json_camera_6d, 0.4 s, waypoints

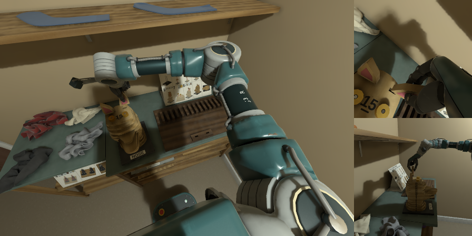R -255 -94 553, 2 60 80, -43 -72 55, 10, tips 15 34 124, 23 60 125, 7 60 125, -10 43 56, -22 42 50. Base. Head -20 53. Camera 715, 0 -59 -80
{"arm": {"position": [-0.255, -0.094, 0.553], "rotation": [-0.903, 0.354, -0.242, -0.428, -0.721, 0.545], "gripper": 0.010, "thumb": [0.015, 0.034, 0.124], "index": [0.023, 0.060, 0.125], "middle": [0.007, 0.060, 0.125], "ring": [-0.010, 0.043, 0.056], "little": [-0.022, 0.042, 0.050]}, "base": [0.000, 0.000, 0.000], "head": [-0.351, 0.930]}

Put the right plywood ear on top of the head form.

{"arm": {"position": [-0.264, -0.095, 0.554], "rotation": [-0.904, 0.351, -0.245, -0.428, -0.724, 0.540], "gripper": 0.000, "thumb": [0.017, 0.057, 0.115], "index": [0.021, 0.048, 0.121], "middle": [0.005, 0.048, 0.120], "ring": [-0.010, 0.044, 0.056], "little": [-0.021, 0.041, 0.051]}, "base": [0.000, 0.000, 0.000], "head": [-0.350, 0.929]}
